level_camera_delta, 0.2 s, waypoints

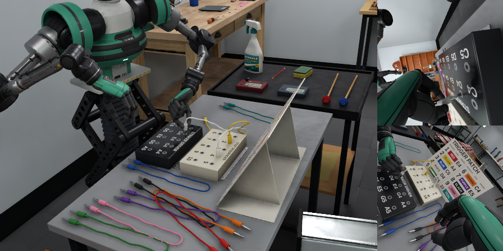R -237 508 1079, 0 100 1, 100 0 6, 18, tips 15 30 124, 21 63 125, 4 63 125, -12 64 122, -27 66 109. L -60 661 1288, 28 56 -78, 94 2 35, 2, tips 15 -34 125, 16 -57 125, 6 -45 63, -10 -43 56, -22 -42 51. Base. Camera 1550, -3 46 89, 100 7 0

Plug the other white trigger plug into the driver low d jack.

R500500500i500500500m500500501r500500500l500500500 L499498501500500500498t503485496i503516494m500500500r500500500l500500500 B500500500
